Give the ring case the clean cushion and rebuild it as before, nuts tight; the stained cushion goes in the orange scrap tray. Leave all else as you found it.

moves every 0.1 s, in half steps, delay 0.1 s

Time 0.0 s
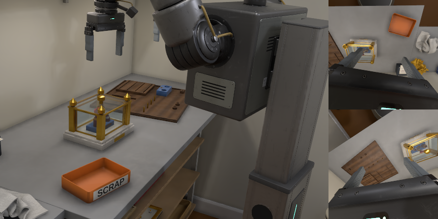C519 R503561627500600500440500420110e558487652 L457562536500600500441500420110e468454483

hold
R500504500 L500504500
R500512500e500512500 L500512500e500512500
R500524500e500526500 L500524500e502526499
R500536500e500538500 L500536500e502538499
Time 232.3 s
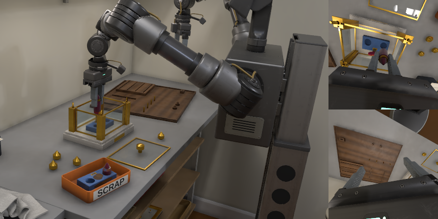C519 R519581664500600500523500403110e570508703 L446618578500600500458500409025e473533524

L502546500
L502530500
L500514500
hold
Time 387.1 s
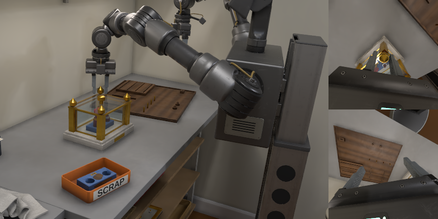C519 R519581664500600500523500403110e570509703 L443616611500600500596500527033e485540563

L502500500500390500500e500500500
L500498500500390500500e500500500
L500498500500392500500e500498502
L500500500500390500500e500500500
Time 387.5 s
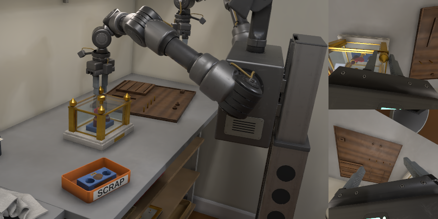C519 R519581664500600500523500403110e570509703 L443616611500600500547500588033e484540563

L500500500500390500500e502498500
L500500500500390500500e500502500
L500500500500390500500e500500500
L500500500500392500500e502496500
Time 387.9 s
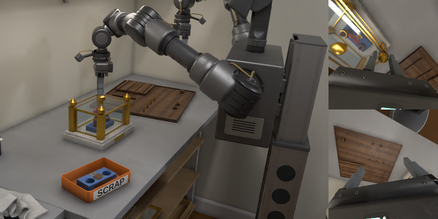C519 R519581664500600500523500403110e570508703 L443616612500600500457500590033e484540563

L500500500500390500500e502498500
L502500500500390500500e500502500
L502500498500390500500e498502498
L500500498500390500500e500498498
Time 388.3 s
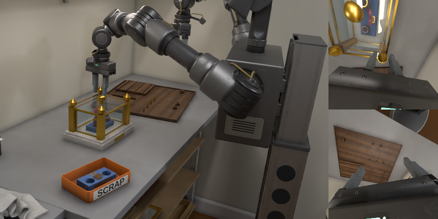C519 R519581664500600500523500403110e570509703 L443616612500600500408500540033e485540563

L500500500500390500500e500500500
L500500500500390500500e500500502
L500500500500390500500e500500500
L500500500500390500500e500502500
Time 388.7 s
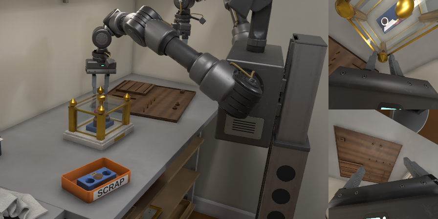C519 R519581664500600500523500403110e570508703 L443616611500600500413500451033e485540563

L500498500500392500500e500504500
L500500500500398500500
L500500500500436500500
L500500500500478500500
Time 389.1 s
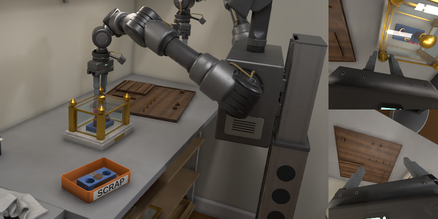C519 R519581664500600500523500403110e570509703 L443616612500600500470500405033e484542564

hold
hold
L502500498500508500487
L500500500500520500500
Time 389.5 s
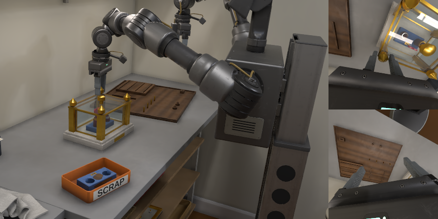C519 R519581664500600500523500403110e570509703 L443616612500600500474500404033e484542564

L500500500500554500500
L500500500500590500500e507474489
L500500498500608500493
L500500498500610500500
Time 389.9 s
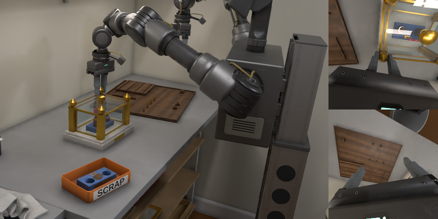C519 R519581664500600500523500403110e570508703 L443616612500600500440500420025e485539563

L499500496500610500500
L499500496500610500500e504492499
L499500496498610500500e502500502
L497500496498608500500e502502502
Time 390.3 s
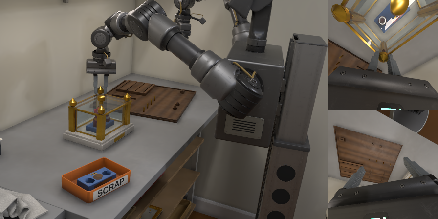C519 R519581664500600499523500403110e570509703 L443616612500600500400500491024e486535562

L497500496500610500500e500500500
L497500496500610500500e500500500
L497500496500610502500e498500500
L496500497500610502500
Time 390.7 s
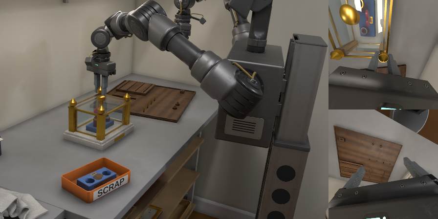C519 R520581664500600500523500403110e570509703 L444616612501600500425500566024e486535562

L496500497500610502500e500498502
L496500497500610502500e498502500
L496500499500610502500e498502500
L496500499500610502500e500500500
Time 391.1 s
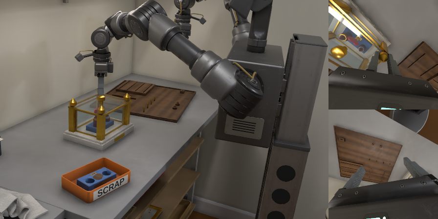C519 R519581664500600500523500403110e570509703 L444616612501600500508500600024e486535562

L496500499500608500500e500500500
L496500499500608500500e500500500
L496500499500610502500e500498500
L496500501500610502500e500500500
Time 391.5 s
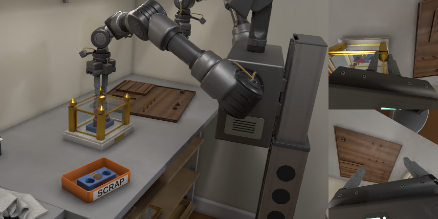C519 R519581664500600500523500403110e570509703 L444616611500600500578500563024e487535562

L496500501500610500500e500502500
L498500500500610500500e500500500
L498500500500610500500e502498498
L498500500500610500500e500500498
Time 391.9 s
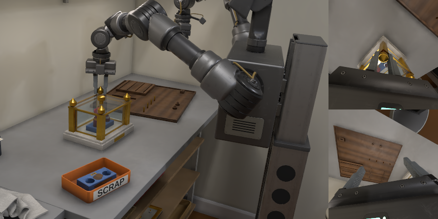C519 R519581664500600500523500403110e570509703 L443616611500600500600500496024e487535562

L498500500500610500500e500500500
L500500500500600500500
L500500500500564500500
L500500500500524500500
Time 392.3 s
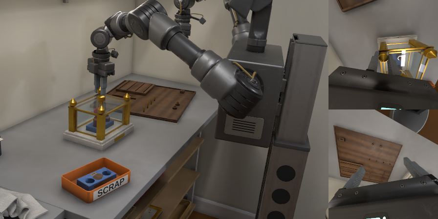C519 R519581664500600500523500403110e570508703 L443616611500600500563500422024e487533562

hold
hold
L500500500500494500510
L500500500500480500508
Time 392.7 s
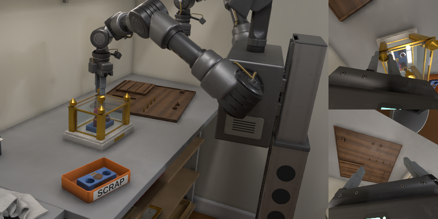C519 R519581664500600500523500403110e570509703 L443616611500600500559500419024e487533562

L500500500500444500500
L500500500500410500500
L500500500500394500500
L500500500500392500500
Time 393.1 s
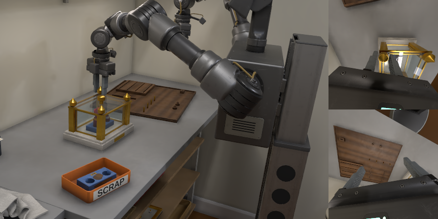C519 R519581664500600500523500403110e570509703 L443616612500600500590500457032e486537562

L500500498500392500500
L500500498500392500500e494514501
L502500500500392500500e498506500
L502500500500390500500e500500500
